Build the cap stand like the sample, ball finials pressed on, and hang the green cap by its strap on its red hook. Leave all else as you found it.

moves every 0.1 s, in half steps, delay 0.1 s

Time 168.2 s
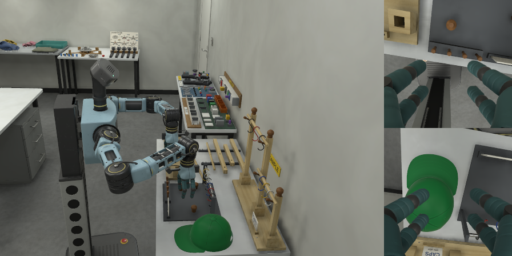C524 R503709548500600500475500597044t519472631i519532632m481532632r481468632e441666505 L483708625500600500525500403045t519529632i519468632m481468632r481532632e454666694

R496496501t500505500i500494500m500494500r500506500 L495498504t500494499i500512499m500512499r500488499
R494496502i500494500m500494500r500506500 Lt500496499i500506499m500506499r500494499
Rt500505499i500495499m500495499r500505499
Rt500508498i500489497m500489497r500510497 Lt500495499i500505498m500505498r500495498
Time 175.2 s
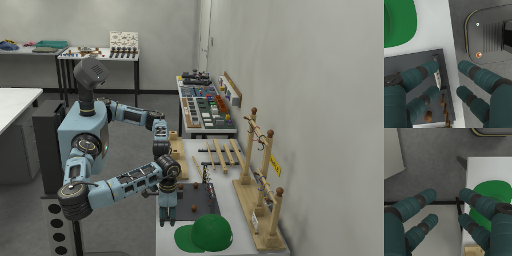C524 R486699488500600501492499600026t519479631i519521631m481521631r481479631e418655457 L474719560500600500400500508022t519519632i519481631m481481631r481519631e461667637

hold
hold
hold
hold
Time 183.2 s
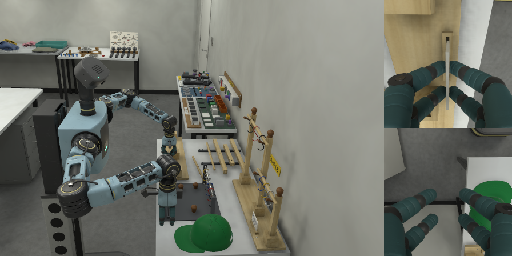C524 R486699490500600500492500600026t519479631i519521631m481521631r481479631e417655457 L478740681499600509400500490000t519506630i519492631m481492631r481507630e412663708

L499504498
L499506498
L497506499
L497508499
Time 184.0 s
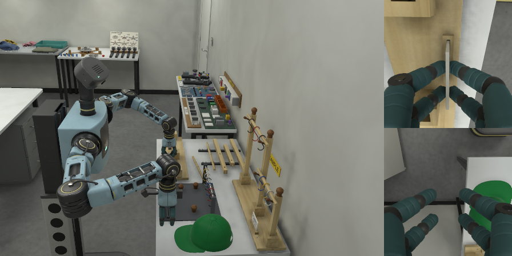C524 R486699490500600500492500600026t519479631i519521631m481521631r481479631e417655457 L478743680500600508401501490000t519506630i519492631m481492631r481507630e412664708

L498506505487500498500
L498508507487500498500
L498510507490500497500
L498510505
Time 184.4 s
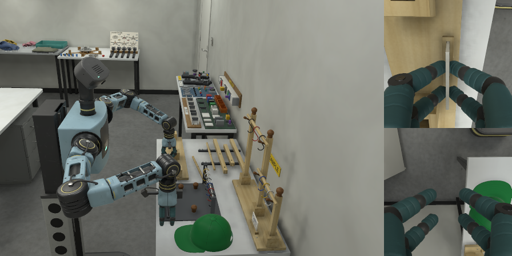C524 R486699490500600500492500600026t519479631i519521631m481521631r481479631e417655457 L478744681501600502401501490000t519506630i519492631m481492631r481507630e411664708

L496510501
L498510501
L497512499
L498512501
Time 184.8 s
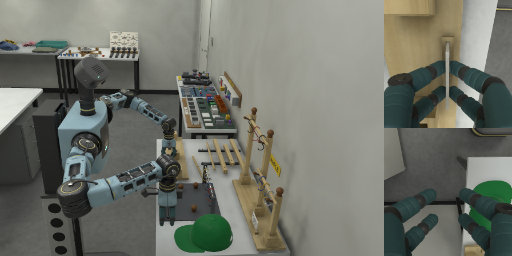C524 R486699490500600500492500600026t519479631i519521631m481521631r481479631e417655457 L478746681501600500401501490000t519506630i519492631m481492631r481507630e410664708

L498510501
L498508501
L498500501
hold
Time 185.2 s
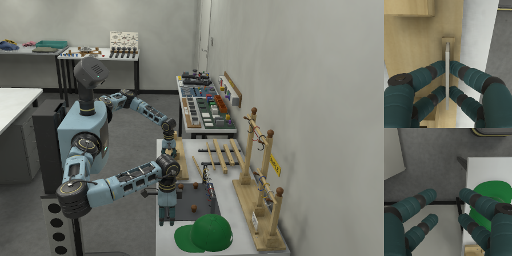C524 R486699489500600500492500600026t519479631i519521631m481521631r481479631e417655457 L478746681502600501401502490000t519506630i519492631m481492631r481507630e411664708

hold
hold
hold
L498500501
R494502508 Lt500492497i500514494m500513494r500488494
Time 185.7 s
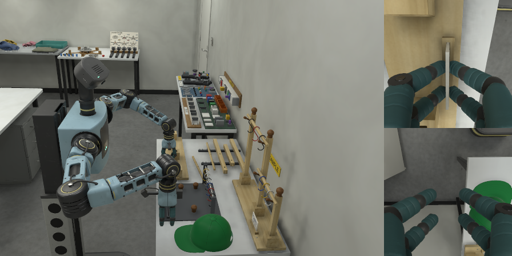C524 R486699490500600500492500600026t519479631i519521631m481521631r481479631e417655457 L478746681502600500401502490000t519506630i519492631m481492631r481507630e411664708

R488514527500502500500 L498498501t500499499i500502499m500502499r500498499
R478528554500506500500 Lt500502500i500498500m500498500r500502500
R467544583500508500500 L498496501t500504500i500496500m500496500r500503500
R459554603500510500500 L500488500t500508500i500492500m500492500r500508500
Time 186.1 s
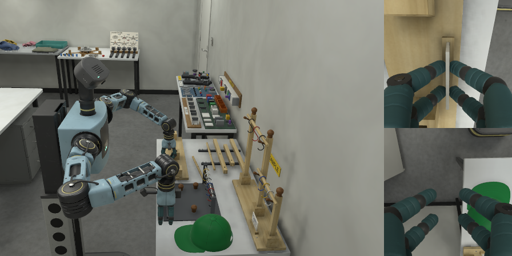C524 R484702495500600500494500600026t519479631i519521631m481521631r481479631e418655457 L478746681501600500401501490002t519508631i519490631m481490631r481509631e411664708

R455560615500510500500 L499472498t500519500i500481500m500480500r500520500
R456558611502510499500 L504456488503500501500i500484500m500484500r500517500
R460550594502510499500 L516446461511500502500t500511500i500489500
R471536569 L532442432518498504500r500505500
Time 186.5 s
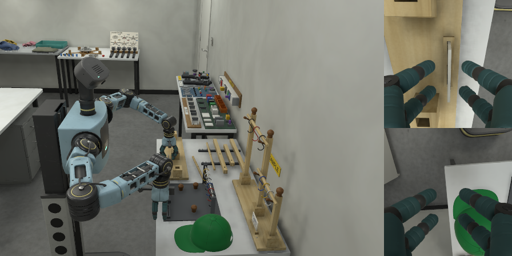C524 R477711513500600499499501600026t519479631i519521631m481521631r481479631e423659459 L478742680501600501401501490034t519526631i519475631m481475631r481525631e410663708

R484522539502504499500 L544446407527496505500
R493510517 L548452393530496507500
L548458386531496504500e625510432
L546462383528498503500e623504420
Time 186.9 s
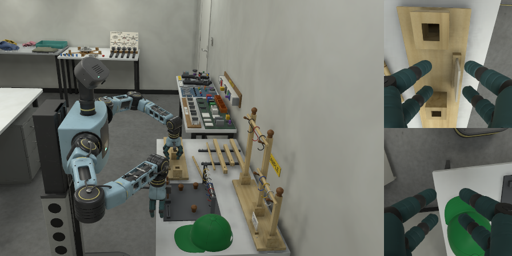C524 R475715520500600500502500600026t519479631i519521631m481521631r481479631e427662460 L485733666498599516401499488038t519527631i519473631m481472631r481527631e423665703

L546468383525500504500
L546474383520504504500
L546480383515506501500
L543486392511506501500
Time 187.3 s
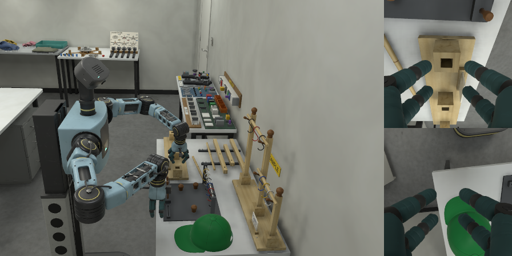C524 R475715520500600500502500600026t519479631i519521631m481521631r481479631e427662460 L493728647495595529401499488038t519527631i519473631m481472631r481527631e443666689

L535490412508506499500
L525492437
L512496466
L504498486
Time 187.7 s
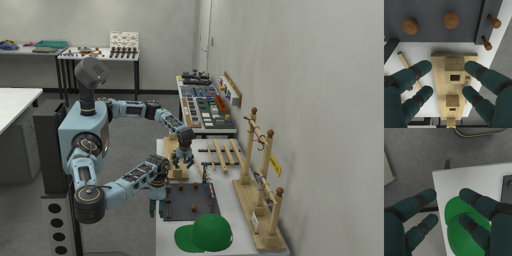C524 R475715520500600500502500600026t519479631i519521631m481521631r481479631e426662460 L499726632496594534400499491038t519527631i519473631m481472631r481527631e453667674

hold
hold
hold
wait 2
L497500503
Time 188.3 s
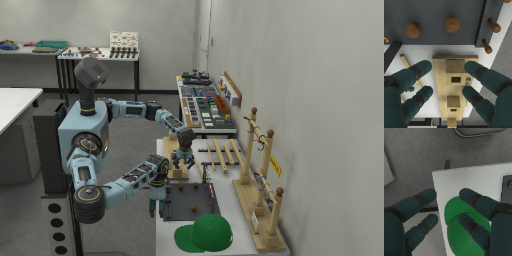C524 R475715520500600500502500600026t519479631i519521631m481521631r481479631e426662460 L500726631497594534400499492038t519527631i519473631m481472631r481527631e454667673

hold
hold
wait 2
B502503500
B507509500
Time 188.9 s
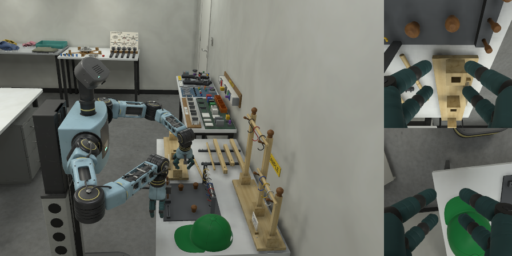C524 R475715520500600500502500600026t519479631i519521631m481521631r481479631e426662460 L499726632497594534400499492038t519527631i519473631m481472631r481527631e454667673

L499500504 B513518500
B519526501
B524533501
B529539501
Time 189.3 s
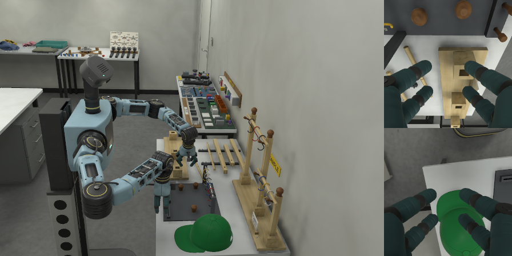C524 R480715529500600500502500600026t519479631i519521631m481521631r481479631e431662468 L505726641497594534400500491038t519527631i519473631m481472631r481527631e458667680

B533544501
B536549501
B539553501
B540555501
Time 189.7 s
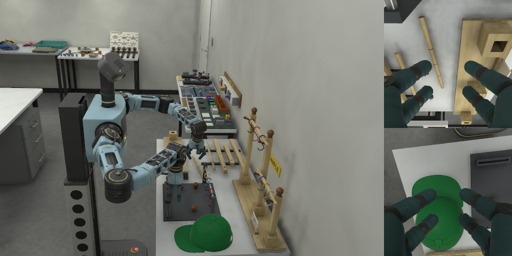C524 R493715549500600500502500600026t519479631i519521631m481521631r481479631e444662487 L517726661497594534400500491038t519527631i519473631m481472631r481527631e470667700

B541556501
B541556501
B541555501
B539553501
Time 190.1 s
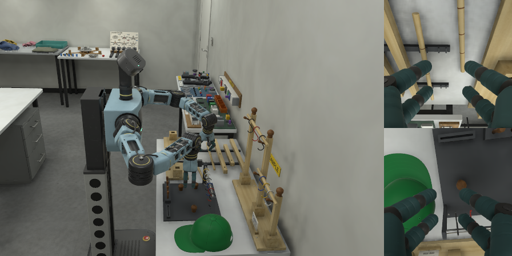C524 R509715575500600500501500600026t519479631i519521631m481521631r481479631e459662512 L533726688496594534400499491038t519527631i519473631m481472631r481527631e485667725

B536549501
B533545501
B529539501
B524533500
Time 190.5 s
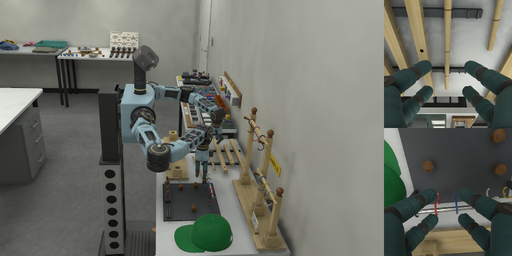C524 R523715598500600500501500600026t519479631i519521631m481521631r481479631e473662535 L546727710496594534400499491038t519527631i519473631m481472631r481527631e499667748

B518525500
B513518500
B508510501
hold
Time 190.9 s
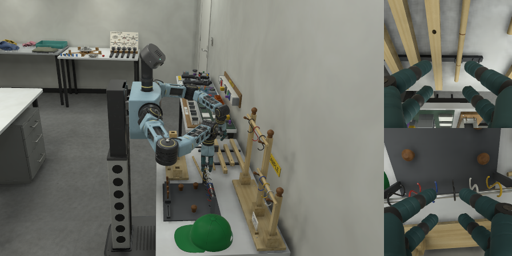C524 R529715609500600500501500600026t519479631i519521631m481521631r481479631e480662547 L552727721496594534400499490038t519527631i519473631m481472631r481527631e506667761

hold
R497500497
hold
hold
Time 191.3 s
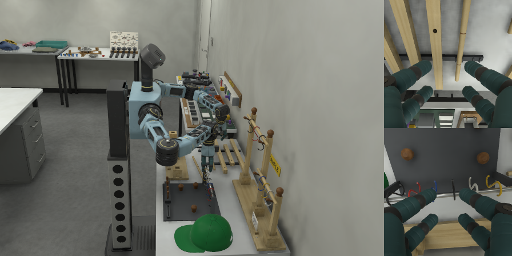C524 R529715608500600500501500600026t519479631i519521631m481521631r481479631e481662548 L552726720496594534400500490038t519527631i519473631m481472631r481527631e506667761

hold
hold
hold
L513508495
L535522490
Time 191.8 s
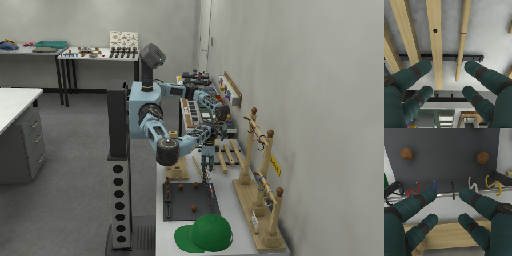C524 R529715608500600500501500600026t519479631i519521631m481521631r481479631e481662548 L552726721496594534400499490038t519527631i519473631m481472631r481527631e506667761

L561538481
L581550476
L592560473501502497500
L590566473
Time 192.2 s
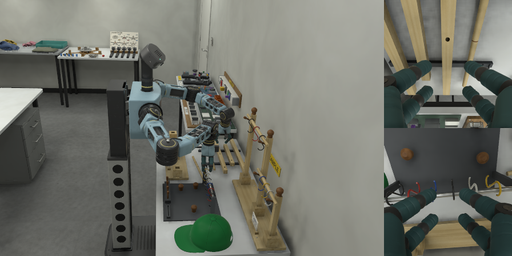C524 R529715609500600500501500600026t519479631i519521631m481521631r481479631e481662548 L561732718495594534401499490038t519527631i519473631m481472631r481527631e510669753

L567564479
L538556487
L515538495
hold
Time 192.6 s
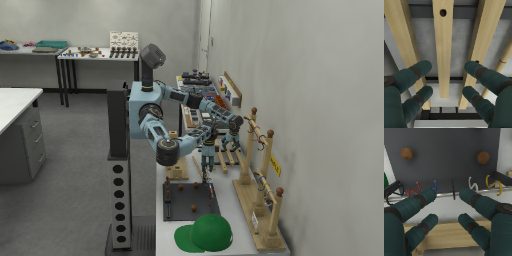C524 R529715608500600500501500600026t519479631i519521631m481521631r481479631e481662548 L573742714496594535400499490038t519527631i519473631m481472631r481527631e513673736

hold
hold
hold
L498516501
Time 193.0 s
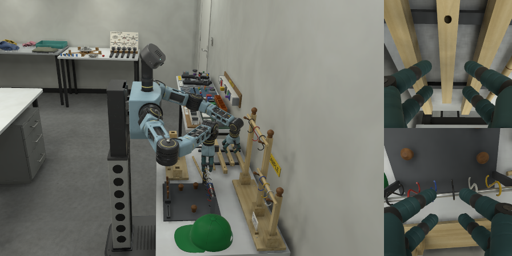C524 R529715608500600500501500600026t519479631i519521631m481521631r481479631e481662548 L574745714497594535400500491038t519527631i519473631m481472631r481527631e512674734

L498534501
L498548501
L498552501
L498550501
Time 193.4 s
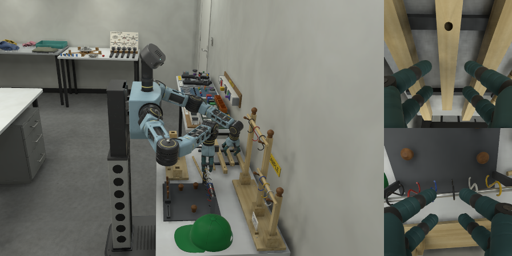C524 R529715608500600500501500600026t519479631i519521631m481521631r481479631e481662548 L574750714497594535400500491038t519527631i519473631m481472631r481527631e512676731

L498542501499502498500
L498528501
L496514501
L496504501
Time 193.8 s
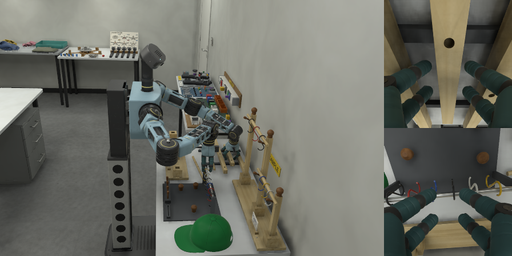C524 R529715608500600500501500600026t519479631i519521631m481521631r481479631e481662548 L575757714497594534400500492038t519527631i519473631m481472631r481527631e511680726

hold
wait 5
L494498502
hold
hold
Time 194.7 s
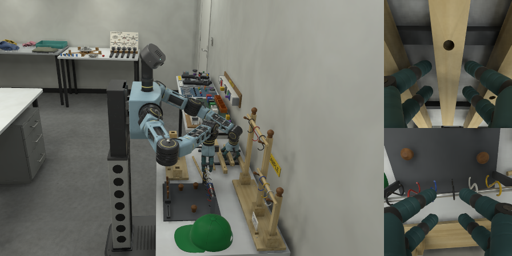C524 R529715608500600500501500600026t519479631i519521631m481521631r481479631e481662548 L575757714498594534400500492038t519527631i519473631m481472631r481527631e511680726

L496498501
hold
Lt500496500i500505500m500505500r500495500
hold
Lt500496500i500505500r500495500
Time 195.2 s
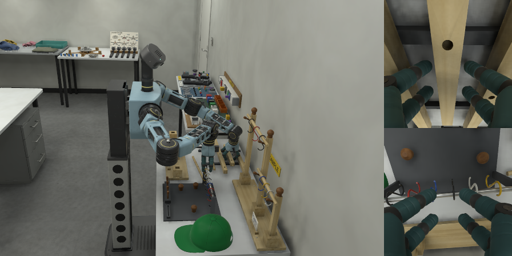C524 R529715608500600500501500600026t519479631i519521631m481521631r481479631e481662548 L574757714498594534400500492035t519525631i519474631m481474631r481526631e511680727

Lt500496500i500505500m500505500r500495500
Lt500496500i500505500m500505500r500495500
Lt500496500i500505500r500495500
Lt500496500i500505500m500505500r500495500
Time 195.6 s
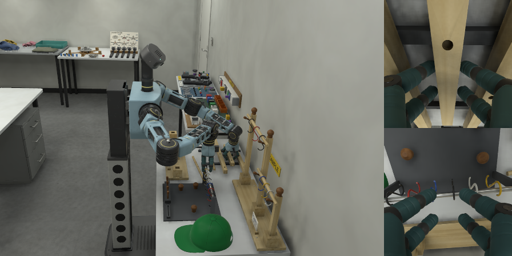C524 R529715608500600500501500600026t519479631i519521631m481521631r481479631e481662548 L574757714498594534400500492024t519520631i519480631m481480631r481520631e511680727

Lt500496500i500503500m500505500r500499500
Lt500496499i500509497m500508498r500492497
Lt500484493i500527487m500526488r500473487
Lt500473485i500541472m500540474r500459473
Lt500470482i500544467m500543468r500456468
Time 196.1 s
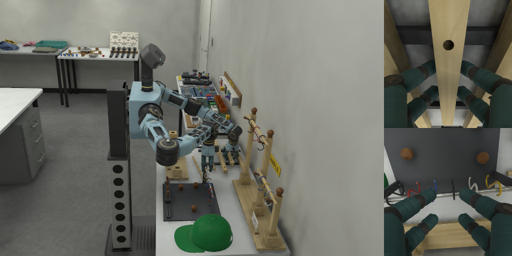C524 R529715608500600500501500600026t519479631i519521631m481521631r481479631e481662548 L574757714498594534400500492019t519518631i519483631m481483631r481518631e511680727

L496494501t500471484
L496476501t500472484
L498454501r500458469
L497428499497498497500e511464549
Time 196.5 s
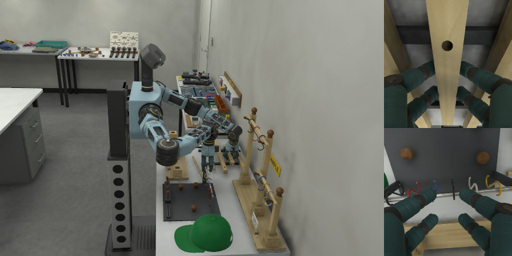C524 R529715608500600500501500600026t519479631i519521631m481521631r481479631e481662548 L574756713498594534400500492017t519516630i519483631m481483631r481516630e511680728

L494410496493494492500
L490404489484490484500
L485404480478484478500
L481408477474482473500
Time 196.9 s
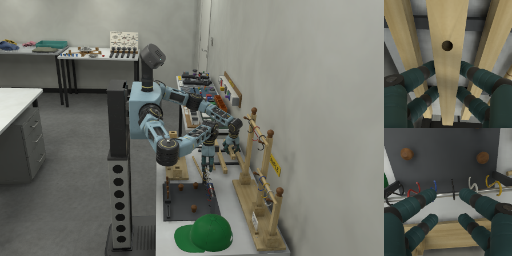C524 R529715608500600500501500600026t519479631i519521631m481521631r481479631e481662548 L574744712501595531401504489017t519516629i519483631m481483631r481516630e512674738

L481412475471480470500
L483422476470478468500
L486428477468478469500e477486567
L488436479468478469500e475488562
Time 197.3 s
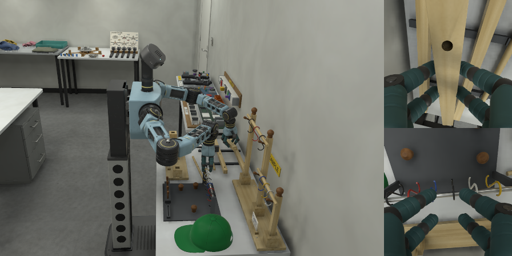C524 R529715608500600500501500600026t519479631i519521631m481521631r481479631e481662548 L572731708512598518404516479017t519516629i519483631m481483631r481516630e510670753

L489442481469478471500
L490450482469478471500
L492456484469478471500
L493460486467478471500
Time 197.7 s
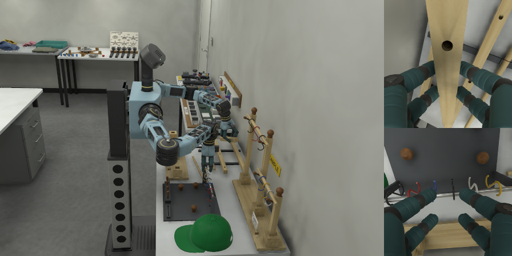C524 R529715608500600500501500600026t519479631i519521631m481521631r481479631e481662548 L571720704530595502412529461017t519516629i519483631m481483631r481516630e506668762

L495464487467476471500
L496470489467476473500
L496474489469476472500
L496478489469476472500
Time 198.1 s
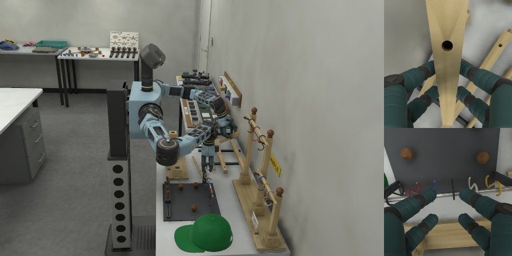C524 R529715608500600500501500600026t519479631i519521631m481521631r481479631e481662548 L570714701546588490424533444017t519516629i519483631m481483631r481516630e501670769

L498480488469476472500
L498484488467474473500
L498486488467474473500
L498488488467474473500e479526512
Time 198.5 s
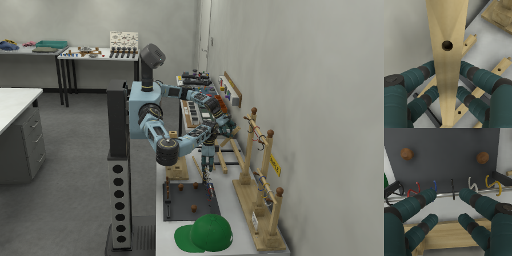C524 R529715608500600500501500600026t519479631i519521631m481521631r481479631e481662548 L571710699561577483438533428017t519516629i519483631m481483631r481516630e497674773

L500490487469474472500e484528503
L499490485470472474500e489530498
L498490482470472474500
L497486478471470476500
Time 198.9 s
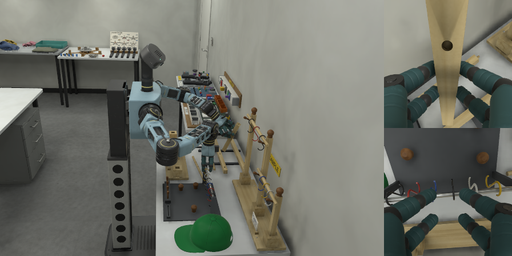C524 R529715608500600500501500600026t519479631i519521631m481521631r481479631e481662548 L571708696575564480455526415017t519516629i519483631m481483631r481516630e494679774

L495482474471470476500
L493476468471468476500
L489470462473466476500e508552449
L484458453473466478500e508566425
